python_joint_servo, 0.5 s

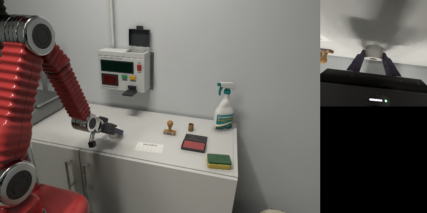R joints -85 19 138 0 -32 1, 70 584 26, 7 82 -57, -100 9 1, 59. Camera 567 -402 615, -24 89 -38, 96 27 2
arm.servo_j([-1.484, 0.324, 2.410, -0.005, -0.562, 0.010])
arm.gripper.move(0.059)

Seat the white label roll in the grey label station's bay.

arm.servo_j([-1.488, 0.139, 2.331, 0.004, -0.298, 0.004])
arm.gripper.move(0.046)
